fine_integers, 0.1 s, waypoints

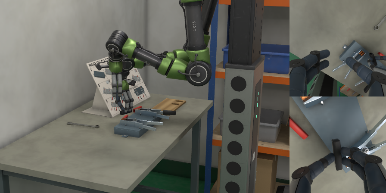R 421 55 889, -26 10 -96, -88 39 28, 9, tips 0 -13 144, 12 13 146, -12 13 146. L 380 229 1024, 0 0 -100, 55 -83 0, 32, tips 0 25 145, 12 -24 147, -12 -24 147. Base. Camera -480 1904 1549, 38 -88 -28, -92 -40 0
42107,5536,88898,16090,-24827,-3411,859,0,-1287,14410,1151,1280,14559,-1152,1285,14558,37957,22888,102410,-30070,-9044,41,3152,0,2460,14521,1151,-2385,14698,-1152,-2420,14683,0,0,0

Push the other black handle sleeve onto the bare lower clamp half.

25994,4840,90030,7864,-29590,-3893,0,0,561,13545,1152,-141,13936,-1152,-136,13936,37966,22860,102418,-30078,-9000,10,3224,0,2466,14516,1151,-2432,14704,-1152,-2450,14734,-7,-8,0
